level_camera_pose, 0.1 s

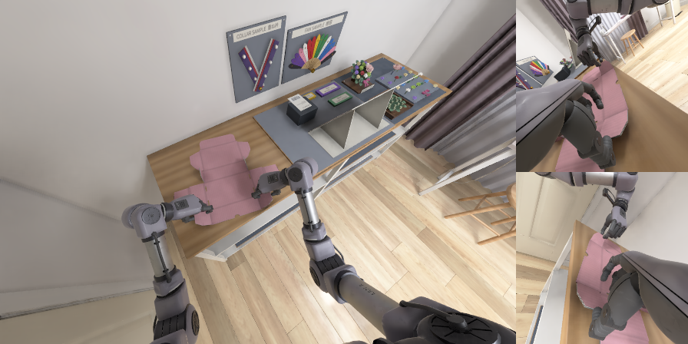R 26 677 266, -16 99 -1, -98 -16 -10, 31, tips 14 12 110, 23 73 109, 5 44 75, -11 40 66, -27 38 60. L -223 677 187, 14 99 8, -86 16 -48, 32, tips 14 -12 110, 23 -73 110, 5 -43 74, -11 -40 66, -27 -37 60. Base. Camera 1490, 0 87 49, 100 0 0
R507669317484599499402484490031t500500500i500500500m500500500r500500500l500500500 L444669297514599508414516452032t500500500i500500500m500500500r500500500l500500500 B500500500

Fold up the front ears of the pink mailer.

R504665316479598498403479490017t504515495r500500501 L447665298518598510415521452016t504483495i500500499r500501500
